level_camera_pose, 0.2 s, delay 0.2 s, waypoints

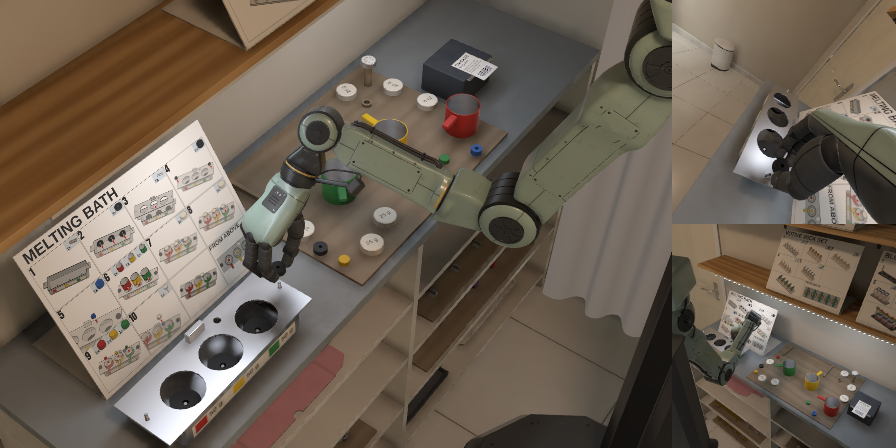R -101 1304 1142, 0 100 0, -73 0 -68, 19, tips 19 38 149, 30 77 150, 8 75 150, -14 51 68. Base. Camera 1422, 0 72 69, 100 0 0
R475826536500600500427500432019t500500500i500500500m500500500r500500500 B500500500

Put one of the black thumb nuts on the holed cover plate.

R475830536500600500426500433004t501512497i499494498m500493497
